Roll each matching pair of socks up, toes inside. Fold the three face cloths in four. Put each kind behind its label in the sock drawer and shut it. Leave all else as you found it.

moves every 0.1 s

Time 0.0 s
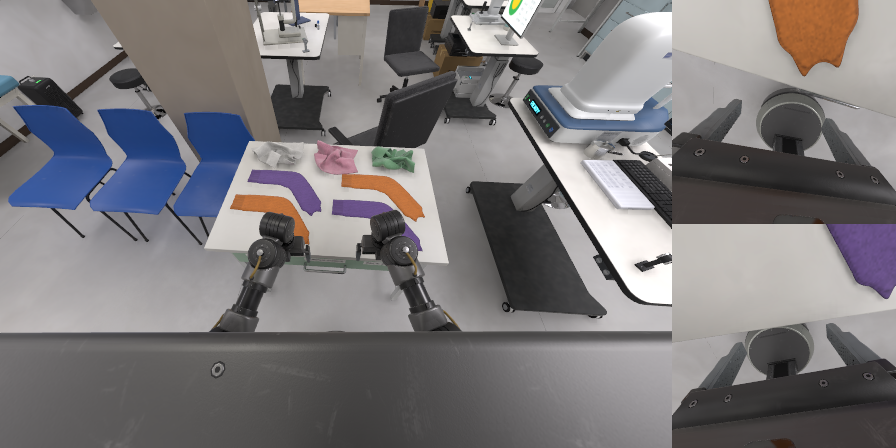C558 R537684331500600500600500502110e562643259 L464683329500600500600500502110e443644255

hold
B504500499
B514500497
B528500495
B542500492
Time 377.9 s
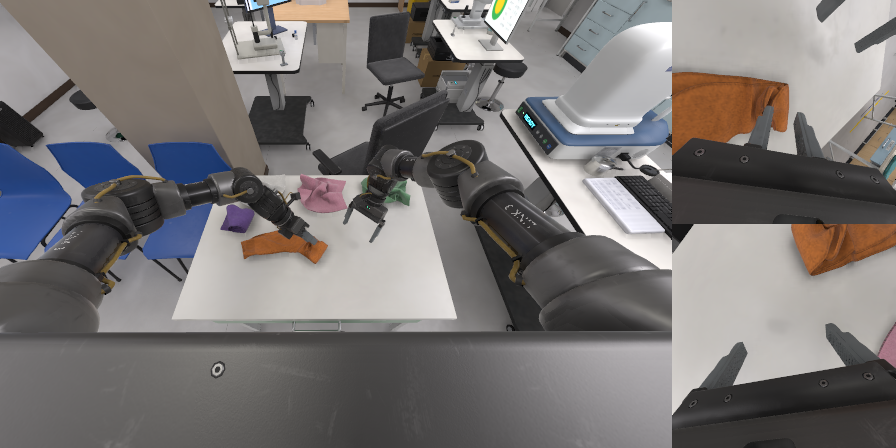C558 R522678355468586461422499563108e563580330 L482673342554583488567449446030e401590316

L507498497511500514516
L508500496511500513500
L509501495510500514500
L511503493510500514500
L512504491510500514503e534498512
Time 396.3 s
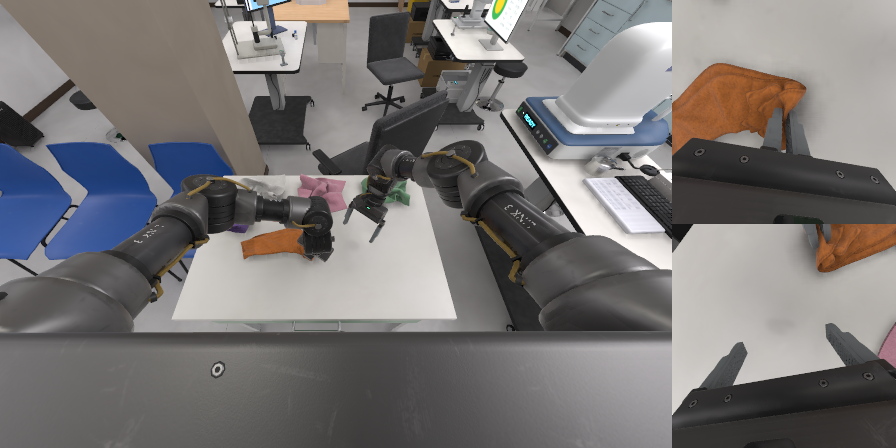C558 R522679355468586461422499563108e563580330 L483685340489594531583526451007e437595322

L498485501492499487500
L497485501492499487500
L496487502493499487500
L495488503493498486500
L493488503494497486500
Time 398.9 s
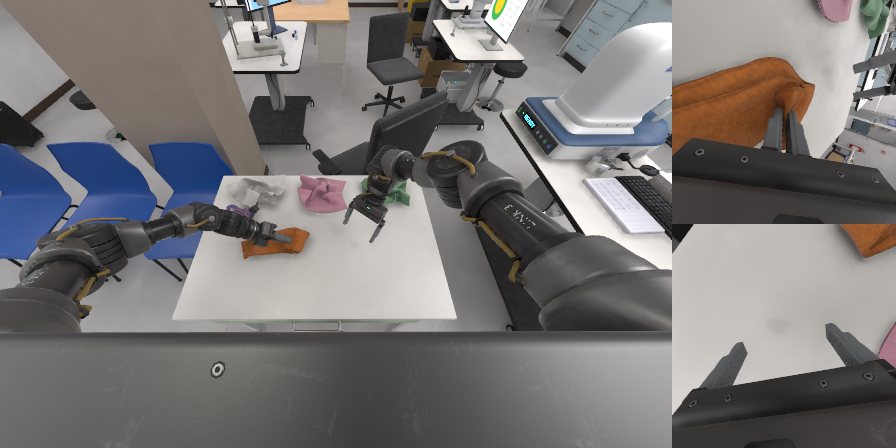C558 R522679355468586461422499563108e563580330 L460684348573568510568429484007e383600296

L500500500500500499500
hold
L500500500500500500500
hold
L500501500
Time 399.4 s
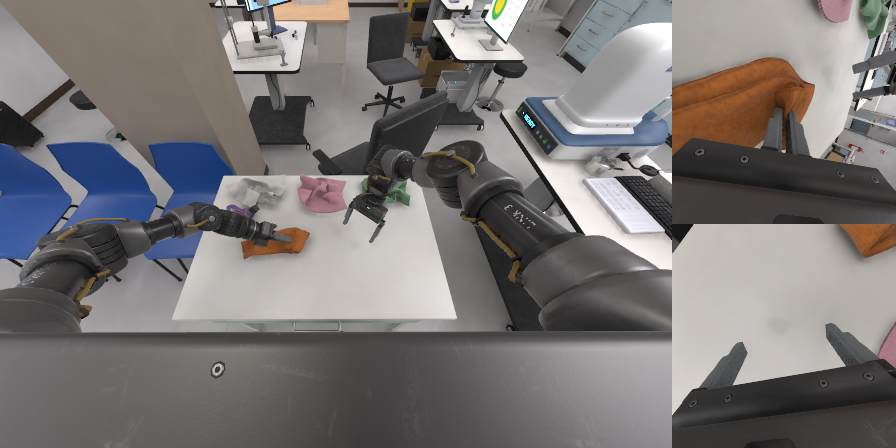C558 R522679355468586461422499563108e563580330 L460684348573567510568428484007e383600296

L500502500
L499503500
L498504500
L498504500
hold
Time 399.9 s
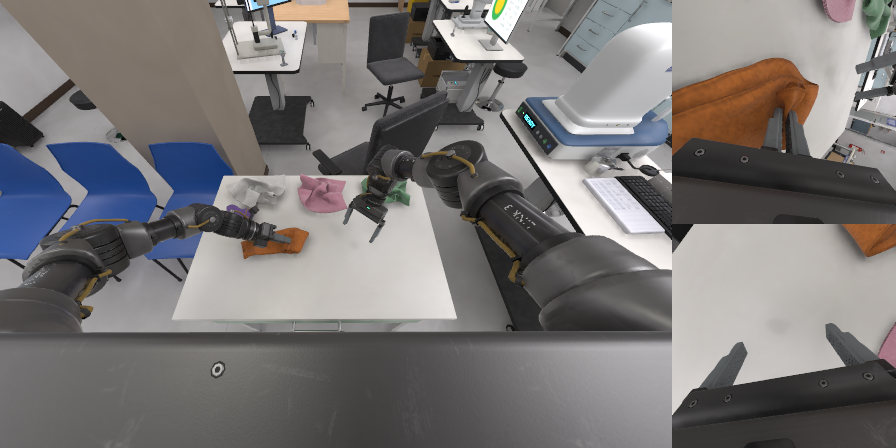C558 R522679355468586461422499563108e563580330 L459685348573567510568428484007e383601296

hold
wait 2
L502498500500500500506
L504496499500500500520
L504493499
L503492499500500500513
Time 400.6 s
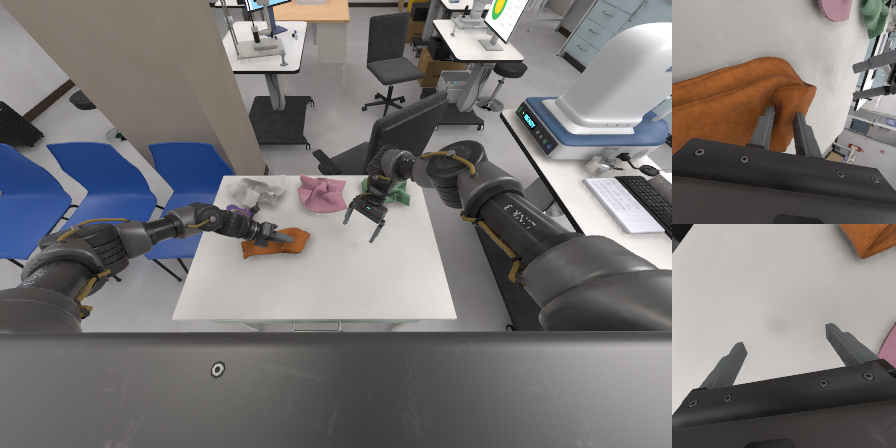C558 R522679355468586461422499563108e563580330 L461683348573567510568428484028e383601296

L501491499
L499490499
L496489499
L494489499500500500503
L492489499
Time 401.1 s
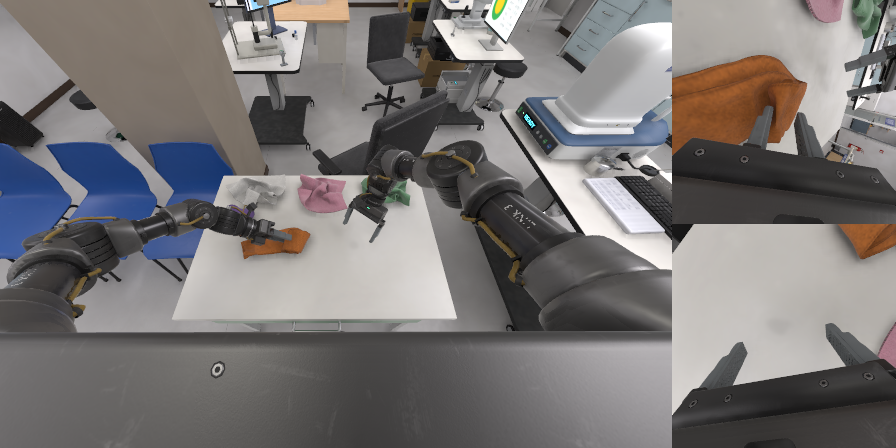C558 R522679355468586461422499563108e563580330 L459678347573567510568428484031e380598295

L490489499
L489491499
L491493499
L494496499
hold
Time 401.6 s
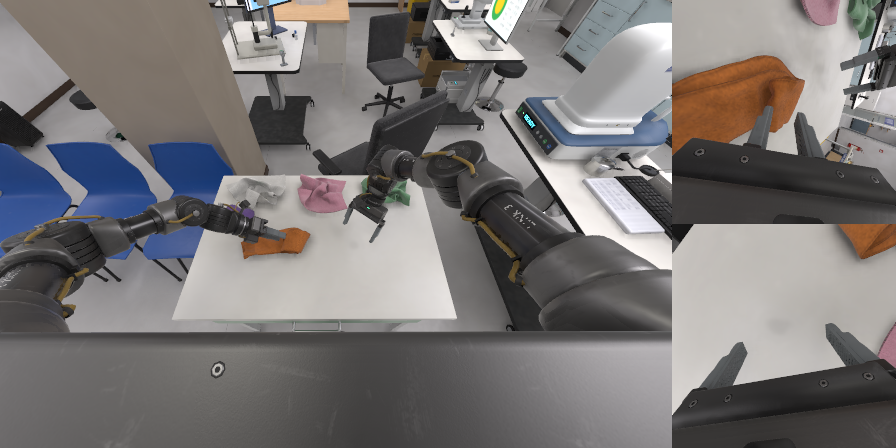C558 R522679355468586461422499563108e563580330 L455675347573567510568428484031e376595293

hold
hold
L502498502500500503503e501494506
L503496504501501507506
L505493506503501512500
L506492506504501516504
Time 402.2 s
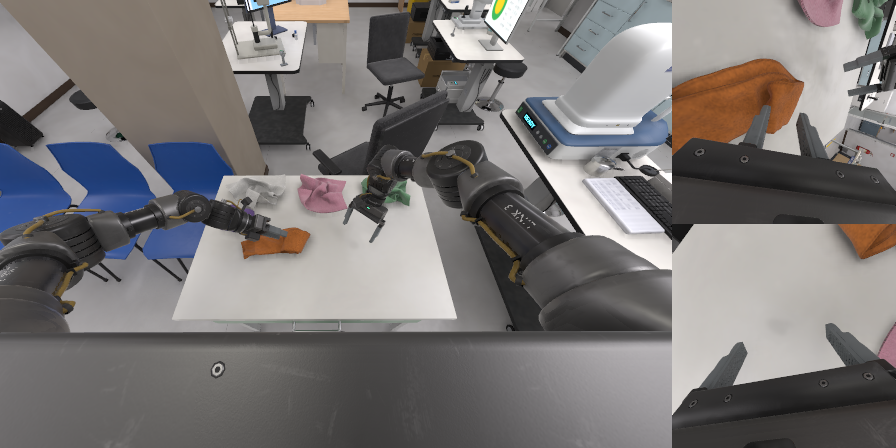C558 R522679355468586461422499563108e563580330 L456674348567573510574435482037e377593296

L507492506504501518500
L508494505504502518504
L509497504504502519500
L510498503504502518504
L511499503504501518500
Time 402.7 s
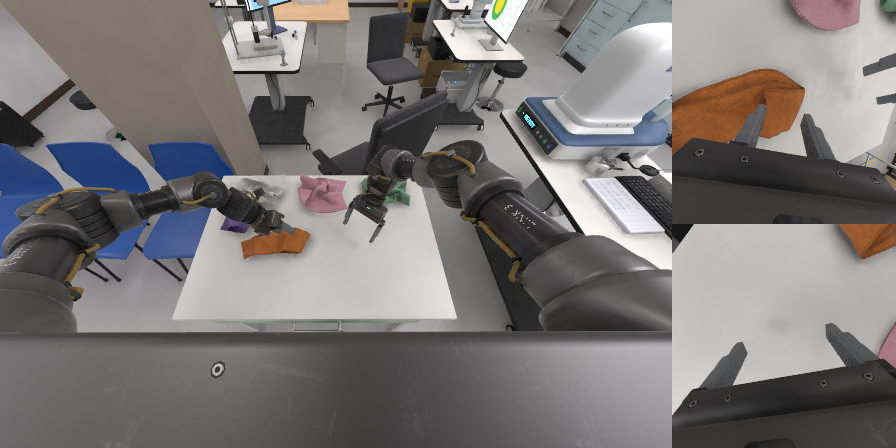C558 R522679355468586461422499563108e563580330 L460671351542589514589461477049e384588306

L512500502504501518503
L515502499505501518500
L519505496505502518500e543497526
L521508493505502518500
L521509492505502518505
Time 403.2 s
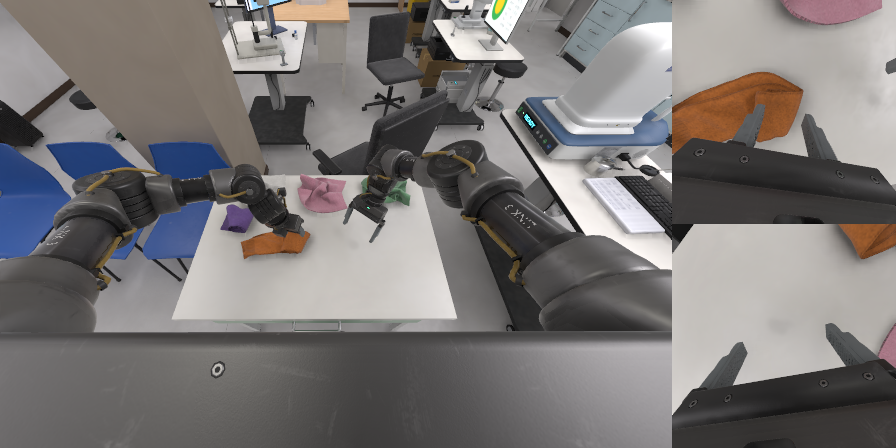C558 R522678355468586461422499563108e563580330 L468673350514597521596492473052e402586318

L517511493506501518500
L511513495505501517500
L504518498503501512500
L498521500
L494520501501500502500
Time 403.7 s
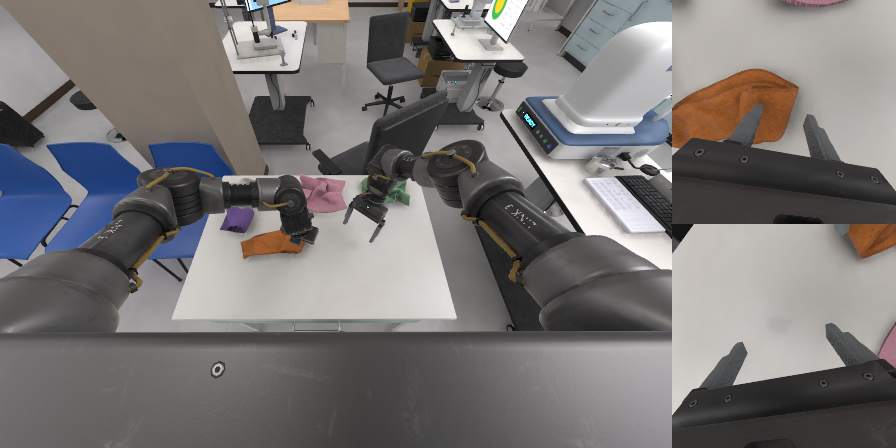C558 R522678355468586461422499563108e562580330 L472680348493596527595515471057e420590322

L494515501
L497508500
hold
L501500500
hold
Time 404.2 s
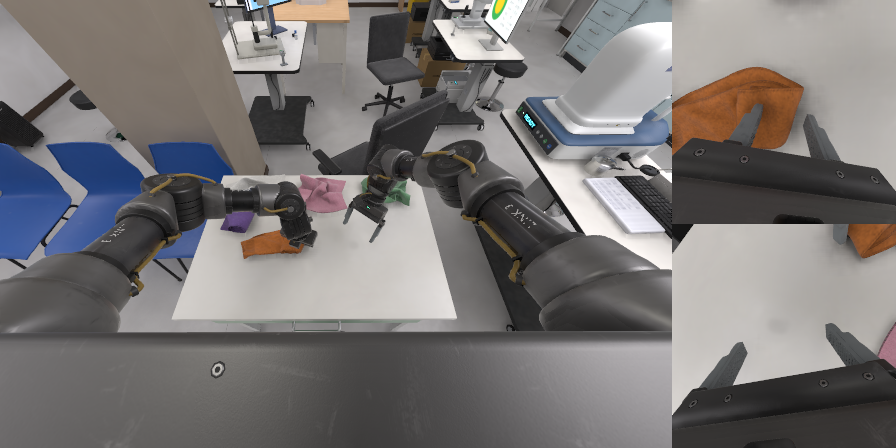C558 R522678355468586461422499563108e563580330 L471684349492596528594516471057e421593321

hold
L500501500
L500503500
L500505499
L500506499
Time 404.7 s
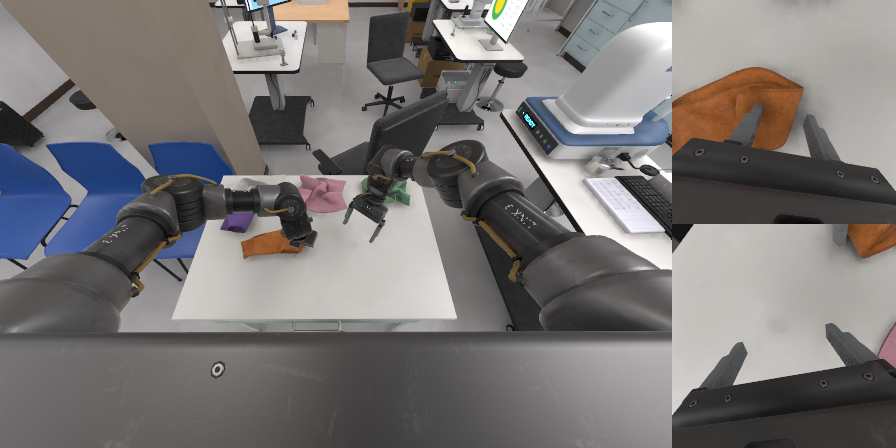C558 R522678355468586461422499563108e563580330 L471685349492596528594516471057e421593321

L500506499
L500506500
L500506500
L500507500
L500499500
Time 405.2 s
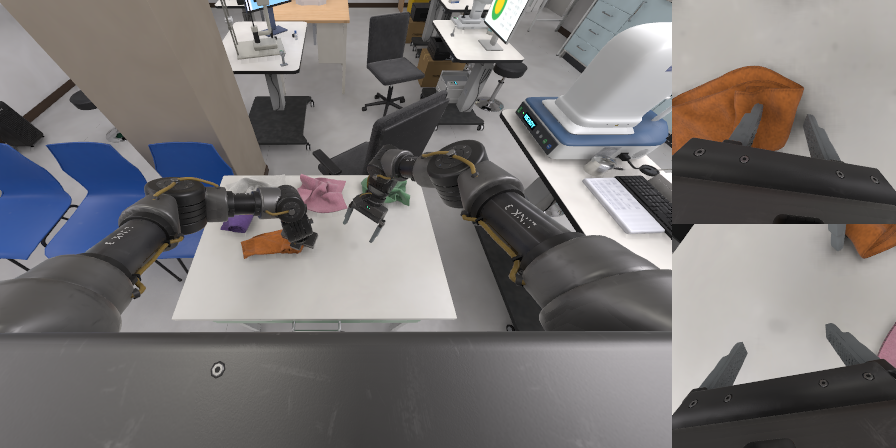C558 R522678355468586461422499563108e563580330 L471687349492596528594517471057e421594321

hold
hold
L500502500
hold
hold
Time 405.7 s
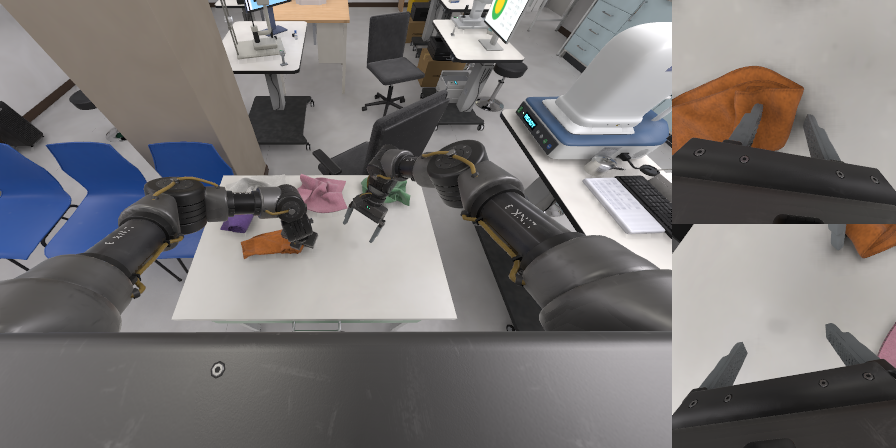C558 R522678355468586461422499563108e563580330 L471687349492596528594516471057e421594321

hold
hold
hold
L499502499
L499503499500500500493
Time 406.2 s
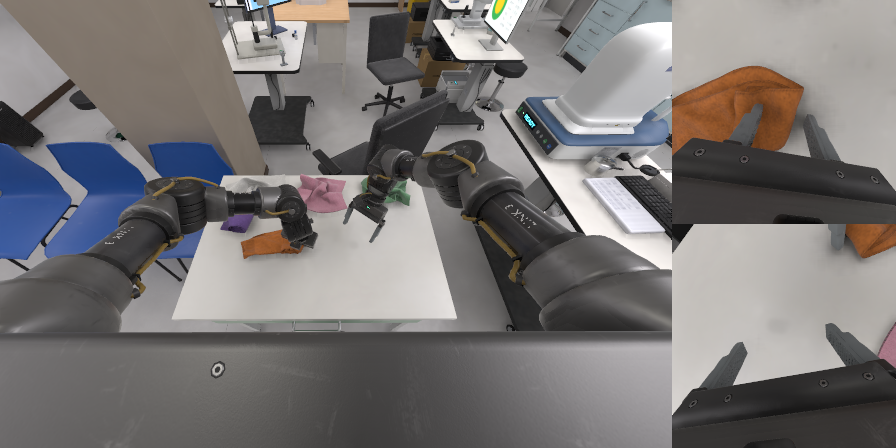C558 R522678355468586461422499563108e563580330 L471687349492596528594516471057e421594320

L497503500500500501500
L496502501500500502486
L496502501501500502500
L497502501501500503493
L496502501501500504500
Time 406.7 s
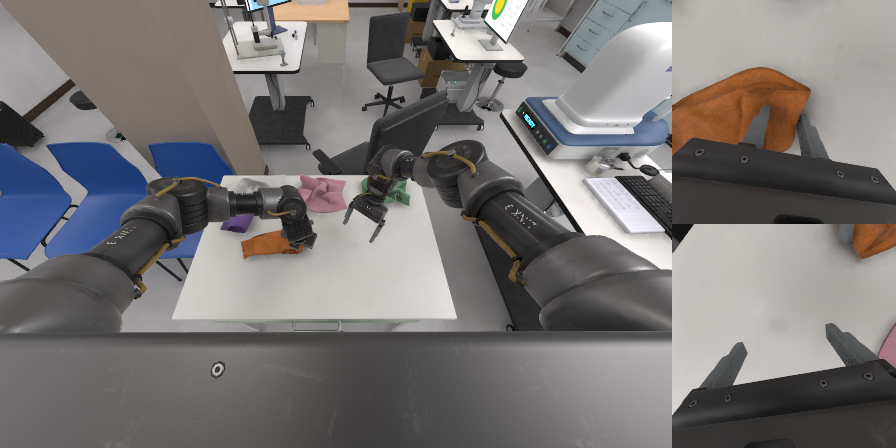C558 R522678355468586461422499563108e563580330 L469687349488595529594521471037e423594321

L496502501501500504494
L495502501501500505500
L496501501501500505493
L495501501502500506500
L495502501502500506494
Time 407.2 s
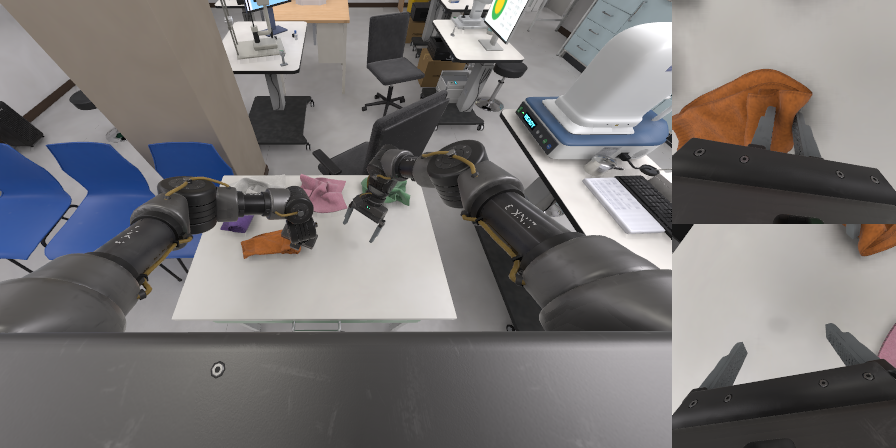C558 R522678355468586461422499563108e563580330 L468687350480593531591529472025e427595321

L496502501502500507500
L496501501502500507490
L496500501502500506490
L495501501501500505494
L496501501501500503494
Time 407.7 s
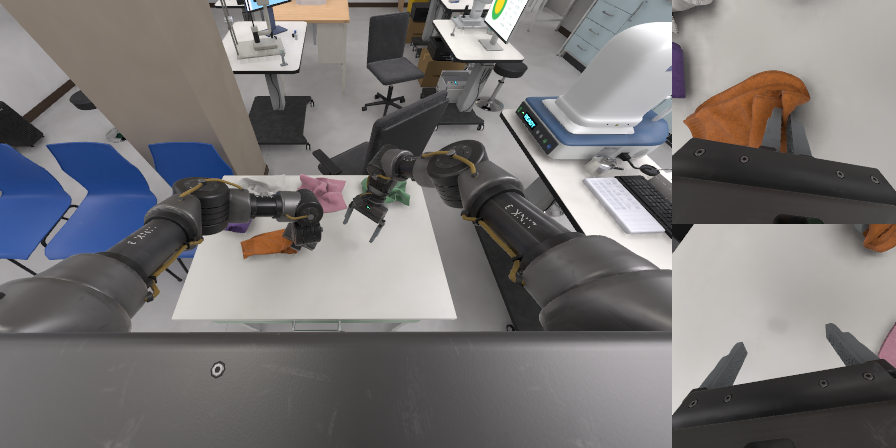C558 R522678355468586461422499563108e563580330 L466687350470589534588540473009e433596321

L498502500500500501495
hold
hold
hold
L498502501
hold
hold
L499502500
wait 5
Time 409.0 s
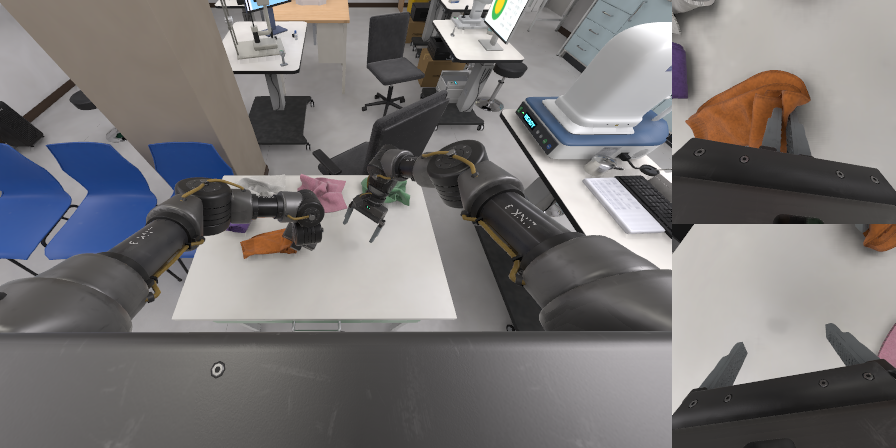C558 R522678355468586461422499563108e563580330 L466687350470589535587541473009e434596321

L500498500499499497500
L499496501498499494500
L499493501497498490500
L498490501497498487500
L498487500496498485500
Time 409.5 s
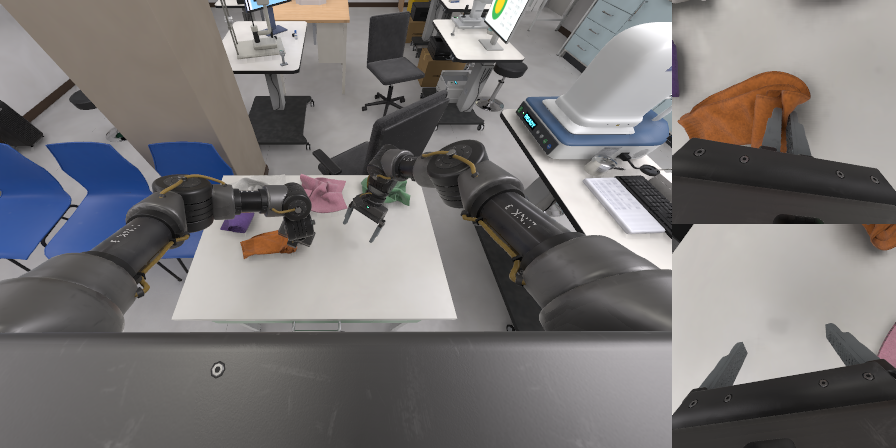C558 R522678355468586461422499563108e563580330 L465684350482593531593527474009e425594321

L497487500496498485500
L497488500496498485500
L497488500496497485500
L494488499496496485500
L492489499497495486500
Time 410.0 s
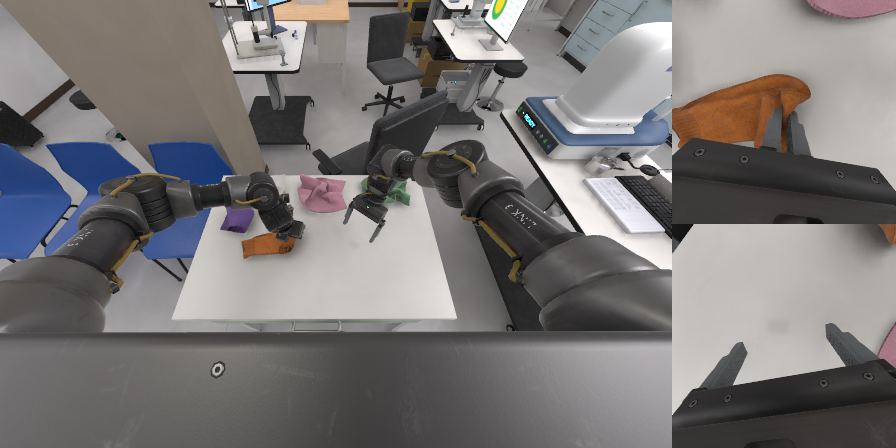C558 R522678355468586461422499563108e563580330 L463678350504597524597502478008e406590318

L489489499497495486500
L488490498497495486500
L486491498497495486500e463495481
L486494498498494486500e465497479
L487496499498494485500
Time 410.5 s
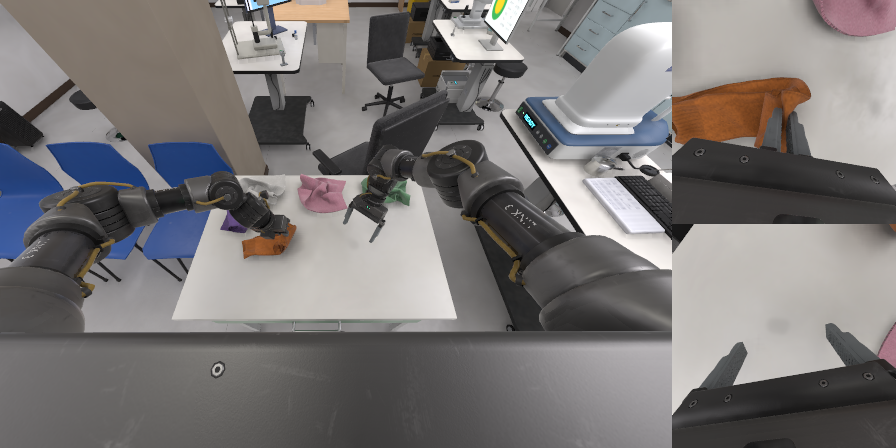C558 R522678355468586461422499563108e563580330 L457673349525594522597478487008e389588309

L486499498499493486500
L486501498500493486500
L485503498500493486500
L485504498500493486500
L485505497500493486500
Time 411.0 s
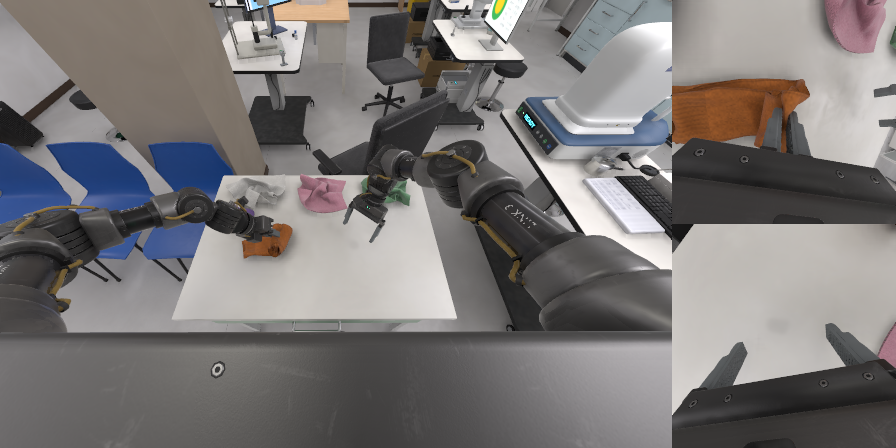C558 R522678355468586461422499563108e563580330 L450674348543587525590456498008e376591296

L486505497500493486500
L487506497500493487500
L487508498501493487500
L488510497501493488500
L488512497501494488500
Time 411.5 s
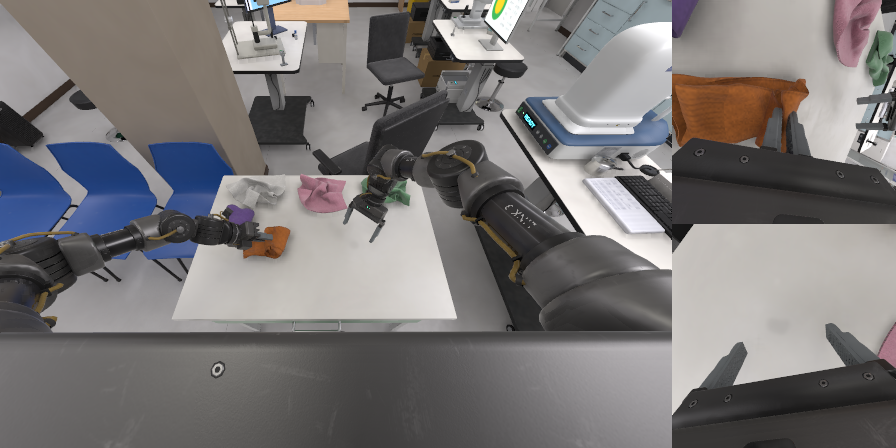C558 R522678355468586461422499563108e563580330 L443678347557575532578438508008e369594284

L489512497502494489500
L491511497501495490500
L494509498501496493500
L497504500501498496500
hold
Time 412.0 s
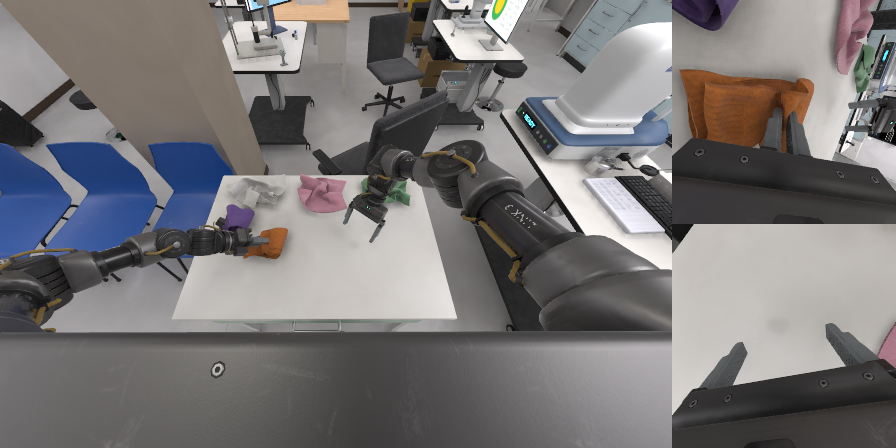C558 R522678355468586461422499563108e563580330 L440683346564567537569428511008e367598278

hold
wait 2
L498502499
L496503499
L495504499
L495504499
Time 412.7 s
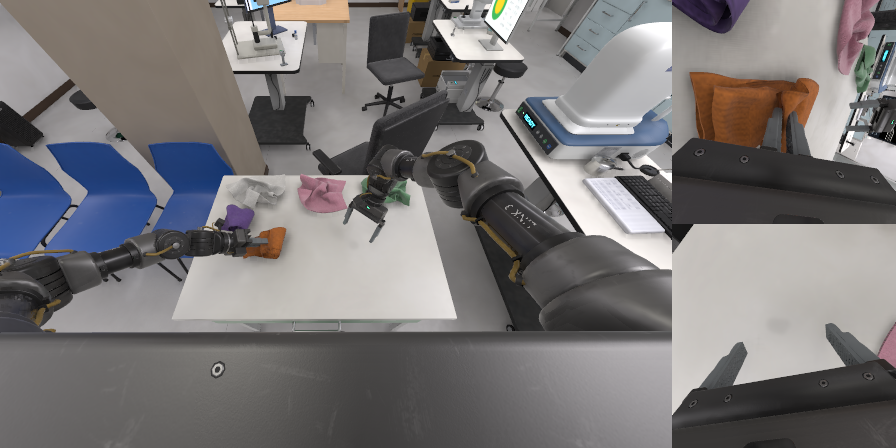C558 R522678355468586461422499563108e563580330 L438684346564567537569428511008e367599277

hold
hold
hold
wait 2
L503498500500500500510
L505496500500500500521
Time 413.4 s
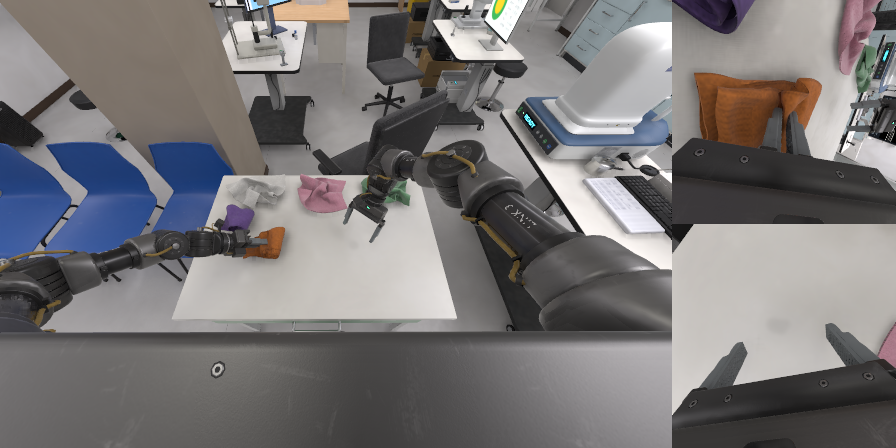C558 R522678355468586461422499563108e563580330 L439684346564567537569428511008e367599277

L505493501
L503491500500500500518e497493503
L501489499
L500488498
L497488497
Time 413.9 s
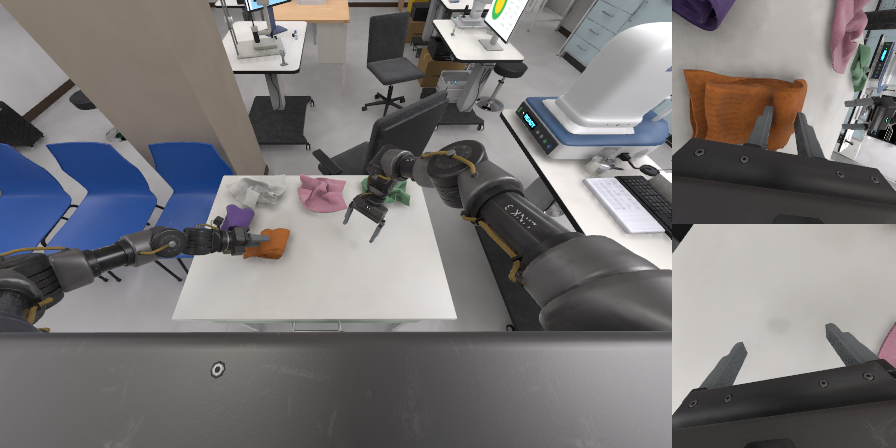C558 R522678355468586461422499563108e563580330 L439679345564567537569428511030e366596277

L495488496
L491488495
L490488494500500499503
L489490495
L491493495
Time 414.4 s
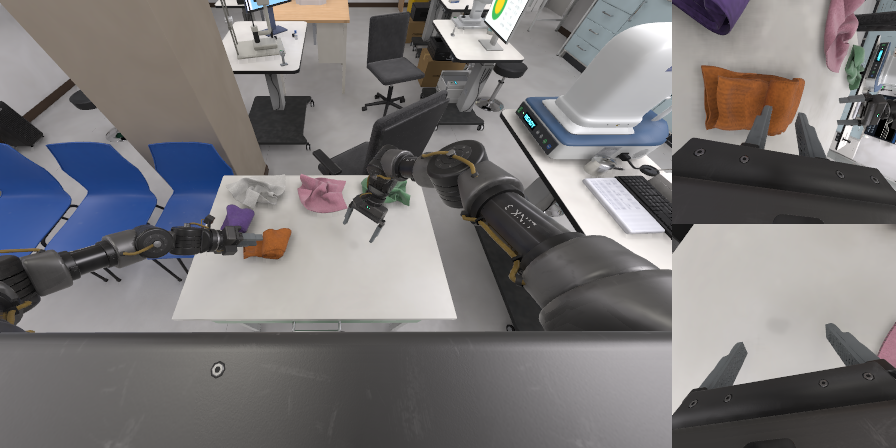C558 R522678355468586461422499563108e563580330 L435674343564567537568428511033e361592274

L494496497
hold
hold
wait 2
L502498502499501504503
L504495505499502508508
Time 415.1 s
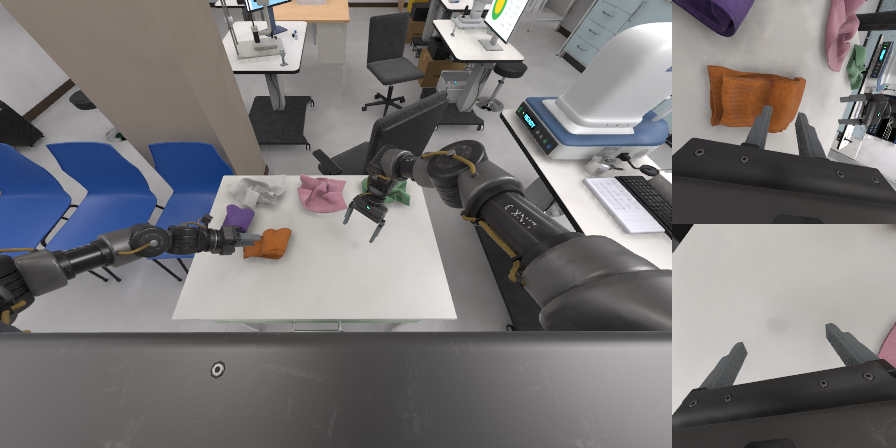C558 R522678355468586461422499563108e563580330 L434672343563569536571430511033e361590273

L507492508499503512500
L508492509498504515512
L509492509498505517500
L509494508498506517506
L511496506498506517500
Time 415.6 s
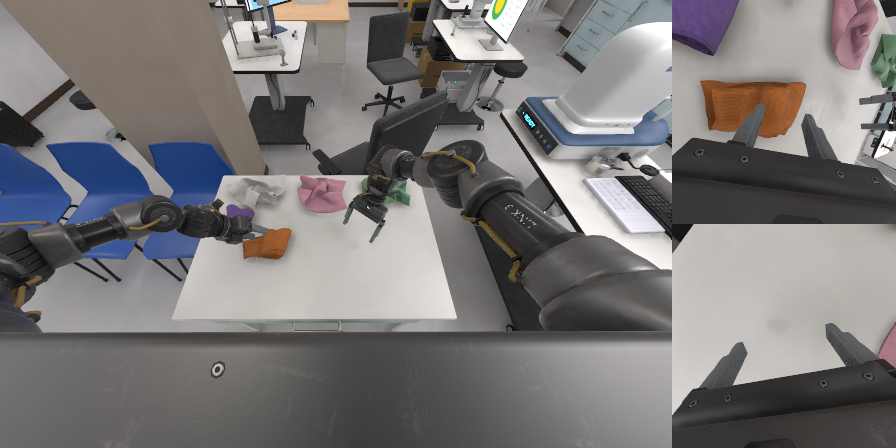C558 R522678355468586461422499563108e563580330 L438669347548582531585448507052e365587284

L512497506498505518504
L513498504499504518500
L513500502499504518503e528495535
L516503500499504518500
L519504500500503518503
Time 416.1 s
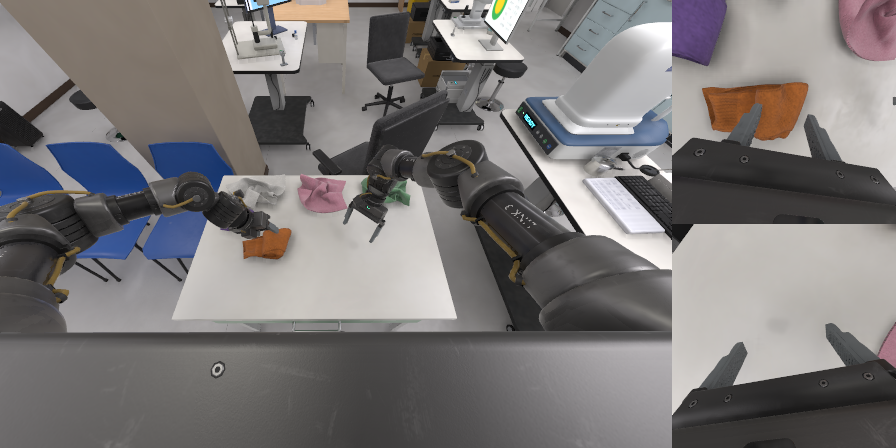C558 R522678355468586461422499563108e563580330 L445669349521594525598479500062e377585301

L521506498500503518500
L521507498501502519503
L520509498501502519500
L517510498500502518500e556500530
L510511499500502515500e548494525
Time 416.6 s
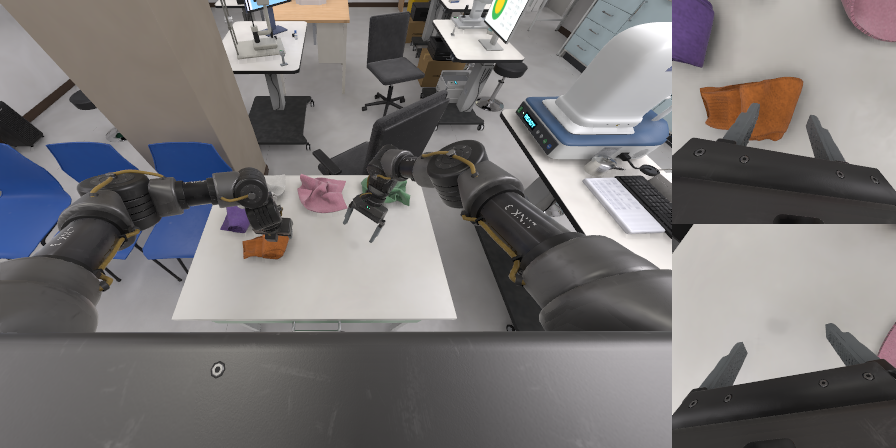C558 R522678355468586461422499563108e563580330 L454673348492596526600509496065e400587317

L504514500501502513500e539493519
L498520500501501508500e522502507
L495523500500500503503e508510498
L494522499e499511495
L495516499
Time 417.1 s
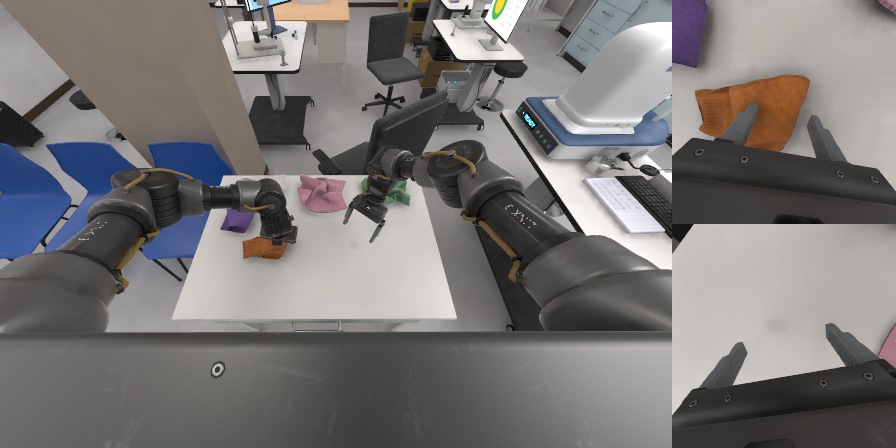C558 R522678355468586461422499563108e563580330 L453683348484595526598518495068e411588320

L498508499
hold
L500500500
hold
hold
